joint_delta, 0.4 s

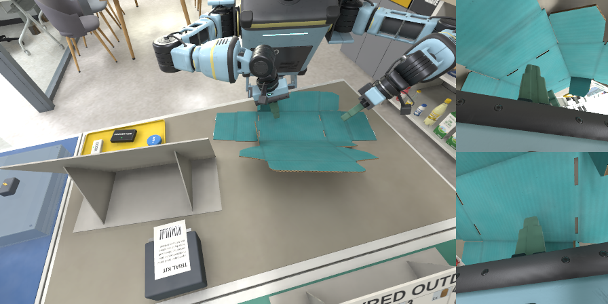R joints 128 32 -89 111 -84 74 -100, 469 -44 47, 4 29 -96, -1 -96 -29, 0. L joints 122 57 -85 107 -66 67 -91, 506 181 63, 1 -58 -82, 68 -59 43, 0. Torso joints 326. Base. Camera 1064 -154 587, -61 -8 -78, -5 100 -7

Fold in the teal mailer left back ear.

R517370453411456559546500 L458473533291592567379500 B500500500
